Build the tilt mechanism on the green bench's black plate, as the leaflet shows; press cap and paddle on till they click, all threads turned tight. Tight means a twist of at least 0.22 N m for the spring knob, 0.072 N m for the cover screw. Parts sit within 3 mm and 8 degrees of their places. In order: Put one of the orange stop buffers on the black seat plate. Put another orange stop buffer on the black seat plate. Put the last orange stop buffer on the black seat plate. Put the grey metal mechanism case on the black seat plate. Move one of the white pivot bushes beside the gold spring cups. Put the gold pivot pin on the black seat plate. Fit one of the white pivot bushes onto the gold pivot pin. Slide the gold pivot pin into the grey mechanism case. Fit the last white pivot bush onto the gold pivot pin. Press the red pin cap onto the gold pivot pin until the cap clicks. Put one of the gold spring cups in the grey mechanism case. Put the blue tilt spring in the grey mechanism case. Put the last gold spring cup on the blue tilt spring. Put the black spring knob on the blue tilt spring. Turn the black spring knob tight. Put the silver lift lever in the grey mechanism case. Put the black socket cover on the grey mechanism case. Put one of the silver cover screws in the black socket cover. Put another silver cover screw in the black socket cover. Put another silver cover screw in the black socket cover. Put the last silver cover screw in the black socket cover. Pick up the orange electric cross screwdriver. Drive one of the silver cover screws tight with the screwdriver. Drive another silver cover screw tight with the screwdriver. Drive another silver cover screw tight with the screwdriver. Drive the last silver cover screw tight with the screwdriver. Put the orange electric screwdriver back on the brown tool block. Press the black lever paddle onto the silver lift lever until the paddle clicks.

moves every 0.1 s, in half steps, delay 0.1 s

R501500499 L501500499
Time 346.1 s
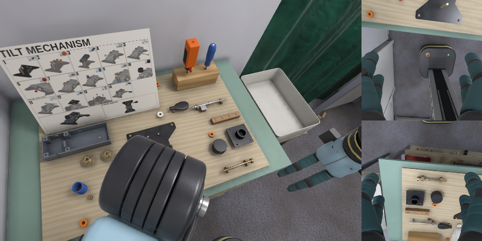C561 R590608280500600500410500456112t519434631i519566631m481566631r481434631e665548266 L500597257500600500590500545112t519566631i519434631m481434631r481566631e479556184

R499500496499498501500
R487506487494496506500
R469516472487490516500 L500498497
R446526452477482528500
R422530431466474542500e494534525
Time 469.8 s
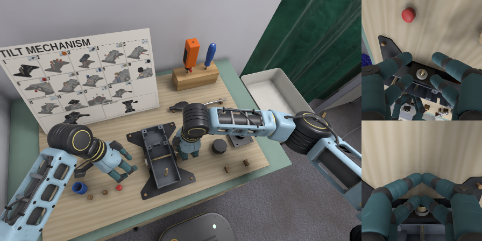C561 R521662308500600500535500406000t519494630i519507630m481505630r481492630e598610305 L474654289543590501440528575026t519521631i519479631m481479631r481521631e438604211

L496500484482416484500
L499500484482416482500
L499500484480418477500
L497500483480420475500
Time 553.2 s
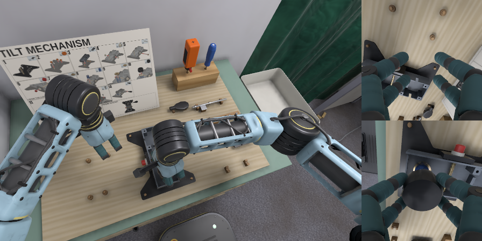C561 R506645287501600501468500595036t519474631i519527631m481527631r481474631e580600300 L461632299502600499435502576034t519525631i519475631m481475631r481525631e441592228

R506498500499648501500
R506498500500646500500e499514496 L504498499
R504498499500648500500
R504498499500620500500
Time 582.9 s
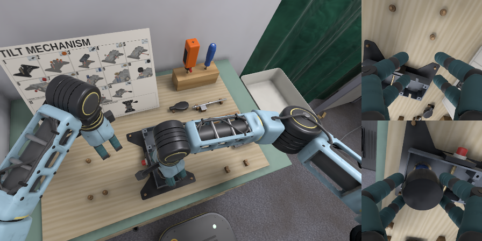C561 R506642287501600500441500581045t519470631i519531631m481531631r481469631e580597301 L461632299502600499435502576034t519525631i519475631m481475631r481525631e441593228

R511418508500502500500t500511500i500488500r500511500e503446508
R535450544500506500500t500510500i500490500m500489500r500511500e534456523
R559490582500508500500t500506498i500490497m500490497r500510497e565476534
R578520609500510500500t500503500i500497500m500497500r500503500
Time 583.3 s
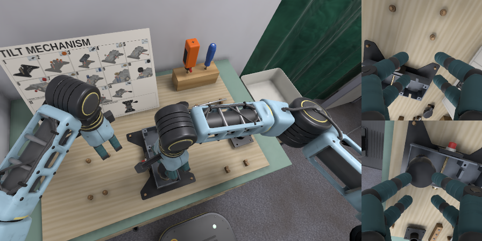C561 R509632291500600501443500582021t519481631i519519631m481519631r481481631e585590304 L461632299502600499435502576034t519525631i519475631m481475631r481525631e441592228

R586534617500512500500t500506499i500489497m500490497r500510497
R588538619500512500500t500514495i500478490m500479491r500521491
R588540619500512500500t500501500i500496500m500497500r500503500
R588540619501512499500t500495502i500509503m500508503r500492503
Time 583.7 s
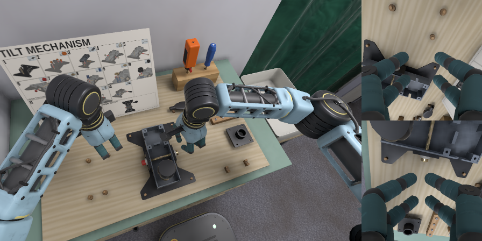C561 R523638312500600500448500586000t519491628i519504626m481506627r481494626e601593310 L461632300502600499435502576034t519525631i519475631m481475631r481525631e441593228

R588540619501512499500r500490504
R588538619501512499500t500496502
R588538619500512500500m500503501e549506501
R586538617501512501500e538502501
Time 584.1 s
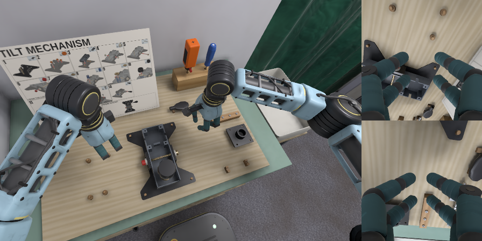C561 R538645334500600500455500589016t519484631i519516630m481516630r481484630e612596311 L461632299502600499435502576034t519525631i519475631m481475631r481525631e441593227

R586538617501512501500e523512500
R585538616503512500500e510514499
R579536610503512500500
R566532592503510500500
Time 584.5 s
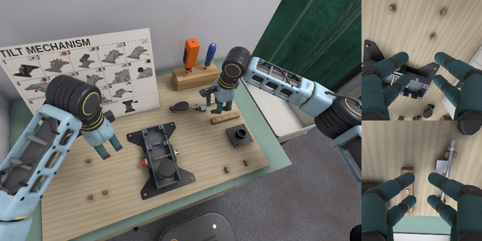C561 R554653357500600499462500593017t519483631i519516631m481516631r481484631e615597310 L462632299502600499435502576034t519525631i519475631m481475631r481525631e441593227

R552524569501508499500
R531512540
R514504517
hold
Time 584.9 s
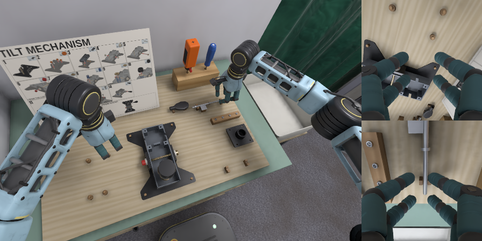C561 R561657367500600499465501594017t519483631i519516631m481516631r481484631e613598310 L462632299502600499435502576034t519525631i519475631m481475631r481525631e441593227

hold
R500498497501500501500
hold
hold
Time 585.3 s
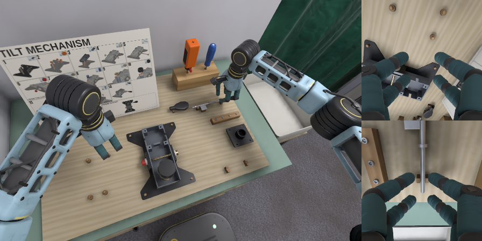C561 R561656367500600500465500594017t519483631i519516631m481516631r481484631e614598310 L461632299502600499435502576034t519525631i519475631m481475631r481525631e441593227

R499516499
R494532500
R494542500
R497538497
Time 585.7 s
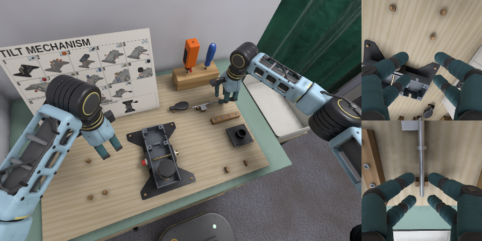C561 R560661367500600500465500594017t519483631i519516631m481516631r481484631e612600310 L461632299502600499435502576034t519525631i519475631m481475631r481525631e441593227

R500526497
hold
hold
hold
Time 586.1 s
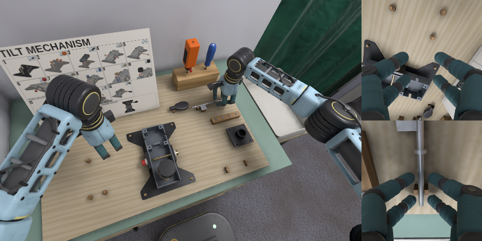C561 R560664367500600500465500594017t519483631i519516631m481516631r481484631e611601310 L462632299502600499435502576034t519525631i519475631m481475631r481525631e441593227

Rt500505500i500496501m500496501r500504501
hold
Rt500506500i500496500m500495500r500504500
Rt500506500i500494500m500494500r500506500
Rt500503500i500494500m500494500r500506500
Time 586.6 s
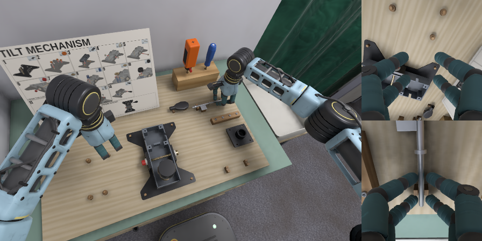C561 R560664367500600500465500594008t519488631i519513631m481512631r481487631e611601310 L461632299502600499435502576034t519525631i519475631m481475631r481525631e441593227

Rt500500499m500497500
Rt500505498i500495498m500494497r500505498
Rt500511495i500487493m500486493r500513493
Rt500516493i500480489m500479488r500521488
Rt500516492i500479488m500478488r500522487
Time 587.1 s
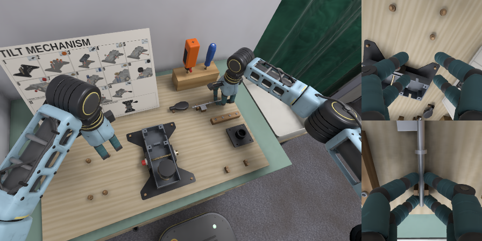C561 R560664367500600500465500594003t519490631i519509631m481509631r481491631e611601310 L461632299502600499435502576034t519525631i519475631m481475631r481525631e441593227

R501486499
R501466499r500521488
R503460497t500515493r500520489
R501470496
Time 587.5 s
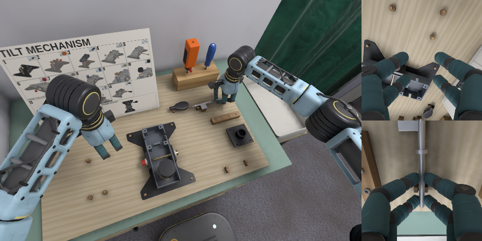C561 R560660367500600500465500594002t519491631i519509631m481509631r481491631e612600310 L461632300502600499435502576034t519525631i519475631m481475631r481525631e441593227

R501484496500500500500
hold
hold
hold
hold
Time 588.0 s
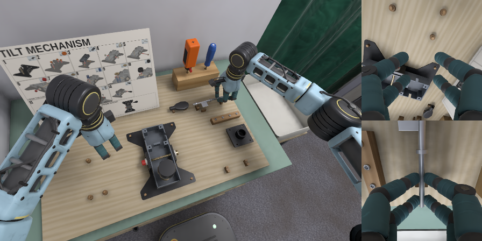C561 R560659367500600500465500594002t519491631i519509631m481509631r481491631e612599310 L462632299502600499435502576034t519525631i519475631m481475631r481525631e441593227

hold
R500498497
hold
hold
R501498496
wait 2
R479494476 L503502497506478492500t500506500i500494500m500494501r500506501
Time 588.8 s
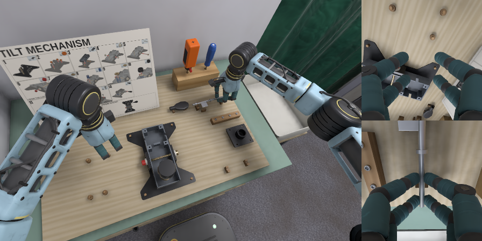C561 R560659367500600500465500594002t519491631i519509631m481509631r481491631e612599310 L461632299502600499435502576034t519525631i519475631m481475631r481525631e441593227

R453488453i500478488m500478488 L503504497509454483500t500513500i500487500m500487501r500513501
R424482426e483496500 L501506496511434475500i500488500r500512500
R405478411499500501500e470494499 L500506494510426470500
R395476401e459498496 L501508496507424465500
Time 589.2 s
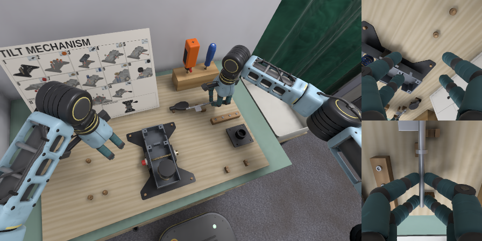C561 R546656354500600500466500594002t519491631i519509631m481509631r481491631e610599310 L462634299516598509412510546058t519537631i519463631m481463632r481537631e439594222

R391476397497500503500e449496494 L501508496504424462500
R391476397 L503508497501424459500
R391476397 L503508497497424458500
R395476398499500504500 L503508497494426455500
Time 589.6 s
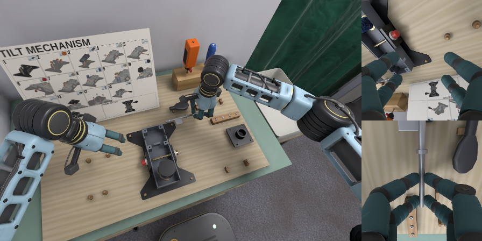C561 R529652338499600500466500594002t519491631i519509631m481509631r481491631e600598309 L463635299531593519405530508059t519537631i519462631m481463632r481538631e437596214

R403482405 L503508497490428453500e494500460
R431508431 L503508497489430452500
R460532460 L503508497486432449500
R486534483 L503508497483436446500
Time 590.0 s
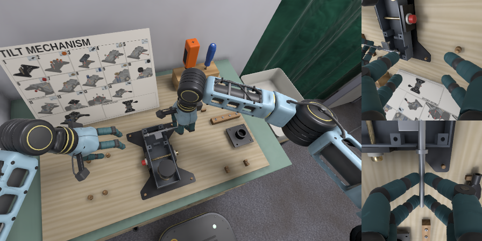C561 R515653325498600499466500594002t519491631i519509631m481509631r481491631e590599305 L463637299546583530423555466059t519538631i519462631m481463632r481538631e436596206

L504508499479438445500
L503508497477440443500
Rt500514494i500478487 L503508497473444442500
L503508497472446441500
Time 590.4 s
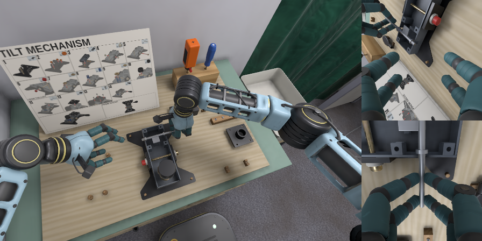C561 R515656325498600499466500594002t519491631i519509631m481509631r481491631e590600305 L464638299560570540464567436059t519538631i519462631m481463632r481538631e436597201

L504510499470450439500
L504510499468452436500
L503510497466456435500
L504510496463460435500
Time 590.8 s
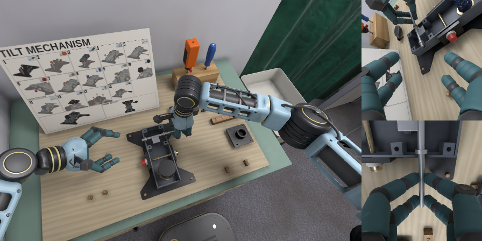C561 R515656325498600499466500594002t519491631i519509631m481509631r481491631e590600305 L464640300570553547511558419059t519538631i519462631m481463632r481538631e437598198

L506510497462462433500
L506510497460466432500
L504510499460470432500
L504510499463478438500
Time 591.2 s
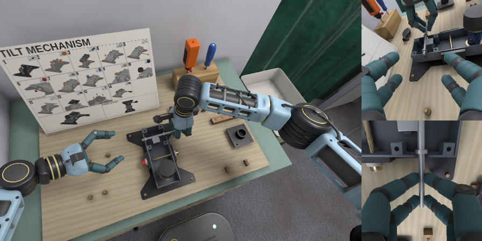C561 R515656325498600499465500594002t519491631i519509631m481509631r481491631e590600305 L465641299578534553547525415059t519538631i519462631m481463632r481538631e437601198

L506508500470484448500e508532506
L504504499482490467500
hold
hold
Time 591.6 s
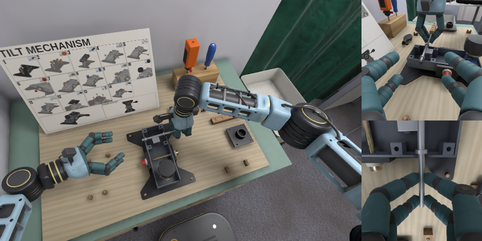C561 R514656325498600499465500594002t519491631i519509631m481509631r481491631e590600305 L465642299580522555557501418059t519538631i519462631m481463632r481538631e438605198

L504498499500500500500
hold
L503498500500500500500
hold
R503498500
L503498497
hold
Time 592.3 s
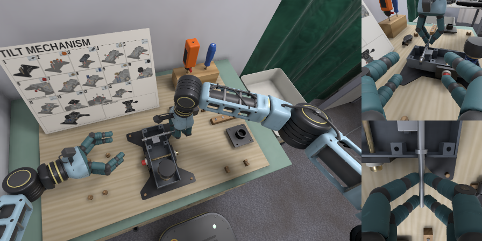C561 R515656325498600499466500594002t519491631i519509631m481509631r481491631e590600305 L465642300580522555557500418059t519538631i519462631m481463632r481538631e438605198

hold
hold
R506502500
R506508500497502500500
R506512500
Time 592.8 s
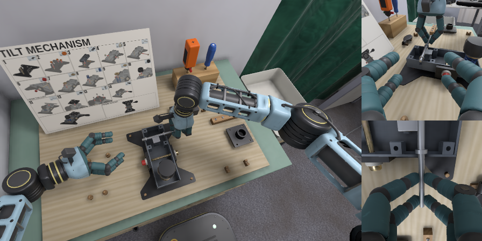C561 R515657325498600498466501594002t519491631i519509631m481509631r481491631e590601305 L465642299580522555557501418059t519538631i519462631m481463632r481538631e438605198

R503514500
R503516500
R501518499
R503512497
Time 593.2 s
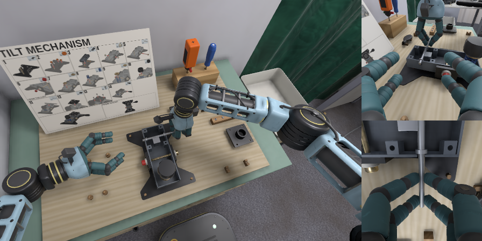C561 R515659325498600498466501594002t519491631i519509631m481509631r481491631e590602304 L465642299580522555557501418059t519538631i519462631m481463632r481538631e438605198

R503506497
hold
hold
hold
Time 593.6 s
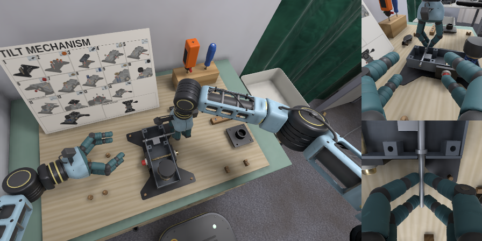C561 R515660325498600498466501594002t519491631i519509631m481509631r481491631e590603304 L465642299580522555557501418059t519538631i519462631m481463632r481538631e438605198

hold
Rt500507497i500488494m500488494r500511495
Rt500501500i500501500m500499500r500499500
Rt500498500i500502500m500502500r500498500
Rt500496500i500504500m500504500r500496500
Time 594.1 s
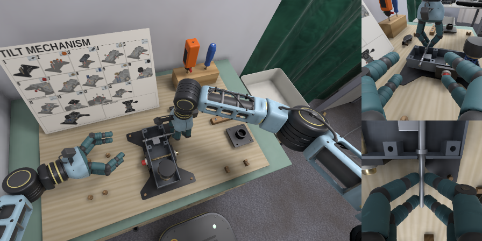C561 R515660325498600498466501594005t519490631i519511631m481510631r481489631e590603304 L465642299580522555557501418059t519538631i519462631m481463632r481538631e438605198

Rt500494500i500506500m500506500r500494500
Rt500494500m500506500
Rt500497500i500503500m500504500r500497500
hold
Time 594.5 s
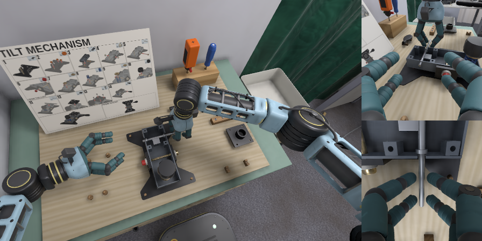C561 R515660325498600498466501594016t519484631i519516631m481516631r481484631e590603304 L465642299580522555557501418059t519538631i519462631m481463632r481538631e438605198

hold
hold
R503472500
R508448500t500494500i500506500m500505500r500494500
R537442500499500504500t500492500i500508500m500508500r500492500
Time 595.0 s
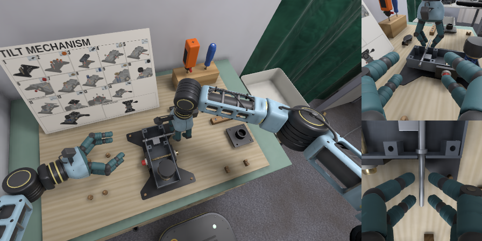C561 R515658325498600498466501594017t519483631i519517631m481517631r481483631e590601305 L465642299580522555557501418059t519538631i519462631m481463632r481538631e438605198

R569452501499500507500e581488527
R607470503497500511500e624498528
R634480504496500513500
R650488503494500514500
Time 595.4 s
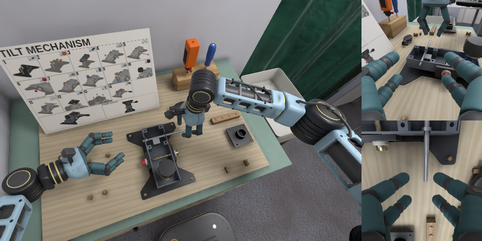C561 R527650326493600497466500594032t519476631i519524631m481524631r481476631e610600310 L465642299580522555557501418059t519538631i519462631m481463632r481538631e438605198

R654488502493500516500
R656490500493498516500
R657490502494498514500
R653492503494498514500e644484441
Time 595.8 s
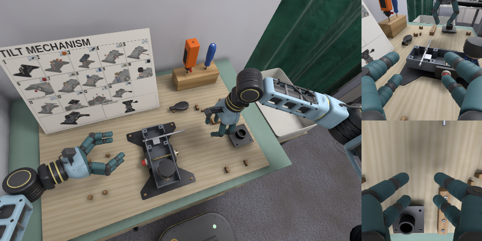C561 R553648327483598494466499594033t519475631i519524631m481525631r481476631e639602305 L465642299580522555557501418059t519538631i519462631m481463632r481538631e438605198

R641498503493500513500e629478434
R602518500494500508500
R559538500
R525536500499500501500
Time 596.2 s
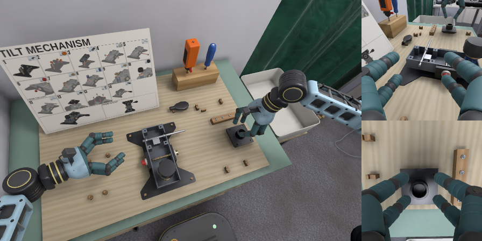C561 R575649327475597492466499594033t519475631i519524631m481525631r481476631e657599296 L465642299580522555557501418059t519538631i519462631m481463632r481538631e438605198

hold
hold
hold
hold
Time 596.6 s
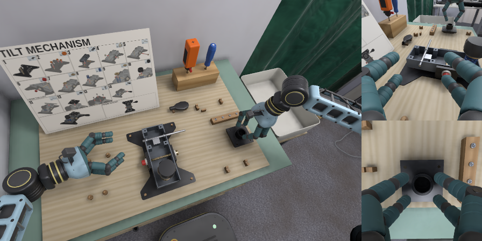C561 R577653327475596491466500594033t519475631i519524631m481525631r481476631e658600295 L465642299580522555557501418059t519538631i519462631m481463632r481538631e438605198

R499516499
R497534500
R497542500
R499538499
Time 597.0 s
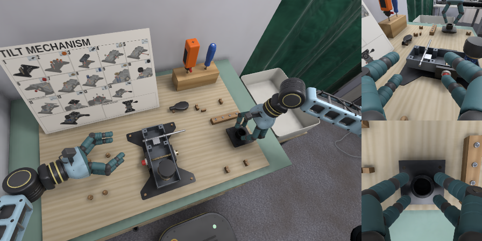C561 R576657328475596491466500594033t519475631i519524631m481525631r481476631e657601295 L465642299580522555557501418059t519538631i519462631m481463632r481538631e438605198

R501524499501500499500
hold
R501502499
hold
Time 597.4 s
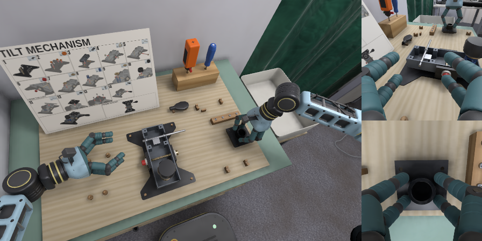C561 R576661328476597491466500594033t519475631i519524631m481525631r481476631e656602295 L465642299580522555557501418059t519538631i519462631m481463632r481538631e438605198

Rt500507500i500494500m500493500r500506500
Rt500503499i500498499m500497499r500502499
Rt500506498i500491498m500491497r500509498
Rt500505500i500495500m500495500r500505500
Rt500503501i500497501r500503501
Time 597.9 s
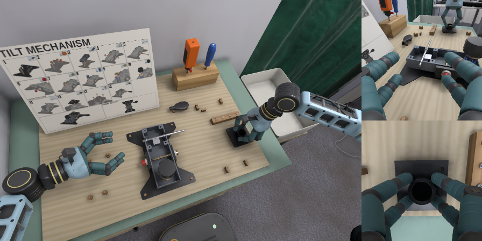C561 R576661328476597491466500594020t519482631i519518631m481518630r481482630e656602295 L465642299580522555557501418059t519538631i519462631m481463632r481538631e438605198

Rt500498501i500501501m500502501r500499501
Rt500503499i500493498m500494498r500507498
Rt500508496i500486494m500486494r500514494
R501496499t500512495i500482492m500482492r500518492
R501478499
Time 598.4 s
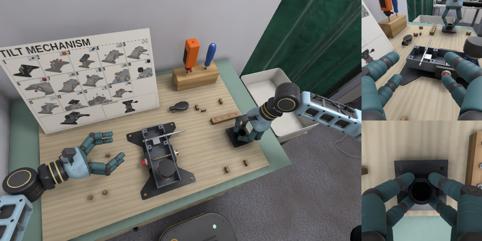C561 R576661328476597491466500594016t519484630i519516630m481516630r481484630e656602295 L465642300580522555557501418059t519538631i519462631m481463632r481538631e438605198

R501460499t500509497m500485494
R500462497i500485494
R501476496
R501490499
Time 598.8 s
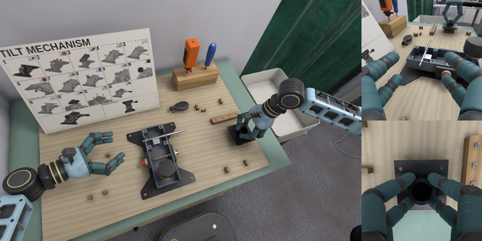C561 R576655327476597492466500594015t519484630i519515630m481515630r481484630e657601295 L465642299580522555557501418059t519538631i519462631m481463632r481538631e438605198

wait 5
R500498497
hold
hold
hold
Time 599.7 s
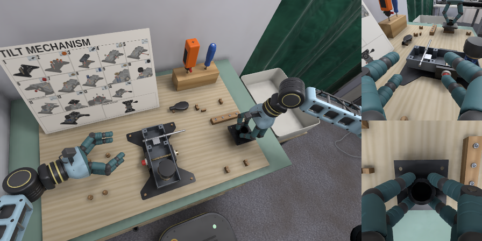C561 R576655327476597491466500594015t519484630i519515630m481515630r481484630e657601295 L465642300580522555557501418059t519538631i519462631m481463632r481538631e438605198

R493474499
R479454496
R441456491
R401474486
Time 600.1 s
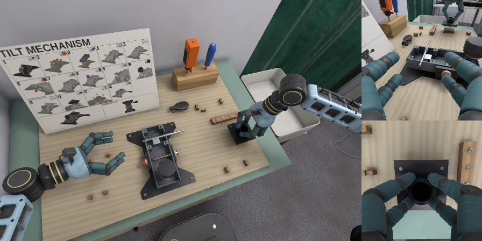C561 R572650327476597492466500594015t519484630i519515630m481515630r481484630e654600297 L465642299580522555557501418059t519538631i519462631m481463632r481538631e438605198

R371490484499500499500e392514556
R361496483e383510552
R360496481501500499500
R360496481
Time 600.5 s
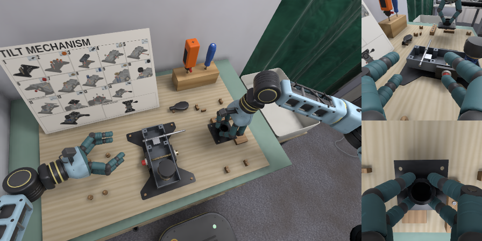C561 R549649325477597491466501594015t519484630i519515630m481515630r481484630e634603306 L465642300580522555557500418059t519538631i519462631m481463632r481538631e438605198

R360498479
R360498481503502500500
R360498481
R360496481
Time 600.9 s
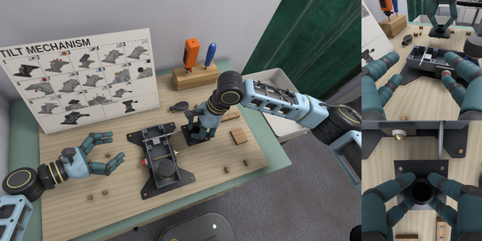C561 R524649321479597491466501594015t519484630i519515630m481515630r481484630e610603309 L465642300580522555557501418059t519538631i519462631m481463632r481538631e438605198

R366496481e361484477
R373498483501500501500e367478466
R395498486e387476463
R419498490501502501500
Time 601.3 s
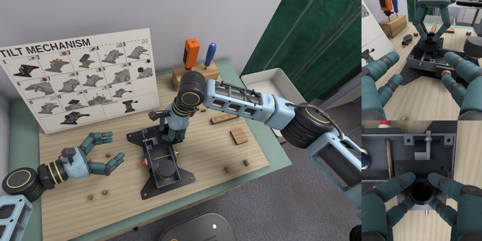C561 R501649318479597491466502594015t519484630i519515630m481515630r481484630e587600304 L465642299580522555557500418059t519538631i519462631m481463632r481538631e438605198

R455496494
hold
hold
hold
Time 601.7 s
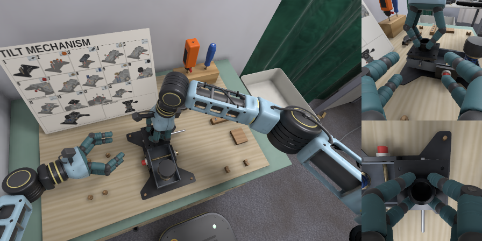C561 R495649318479597492467501594015t519484630i519515630m481515630r481484630e581599301 L465642299580522555557501418059t519538631i519462631m481463632r481538631e438605198

hold
R501498499
hold
R501500499
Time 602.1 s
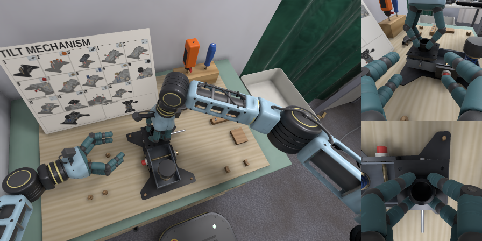C561 R495649318479597492467501594015t519484630i519515630m481515630r481484630e581599301 L465642299580522555557501418059t519538631i519462631m481463632r481538631e438605198

R503506500501500499500
R503512500
R503516500
R504514499
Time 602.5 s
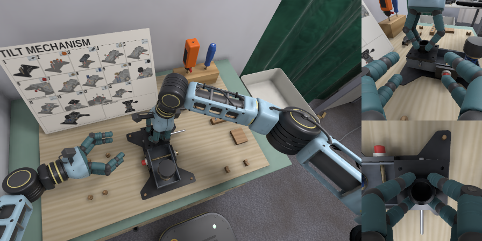C561 R495651318479598492467500594015t519484630i519515630m481515630r481484630e580599300 L465642299580522555557501418059t519538631i519462631m481463632r481538631e438605198

hold
hold
hold
R501500499t499504498i501492497m501493497r501508497
Rt500501500i500501500m500501500r500501500
